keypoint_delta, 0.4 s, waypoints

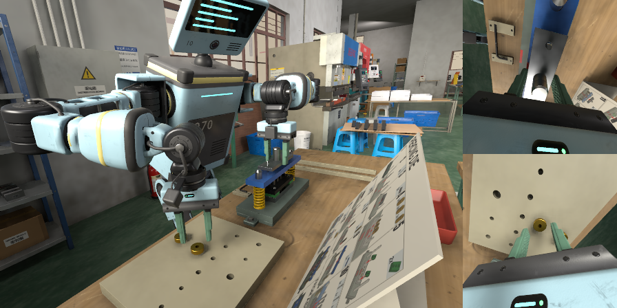R -95 307 435, 0 100 0, -100 0 -7, 44. L 132 234 707, 1 100 0, 80 -1 -60, 48. Base. Camera 377, -2 28 96, 100 6 0

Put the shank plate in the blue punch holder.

R500527500 L500500500512500491488500509
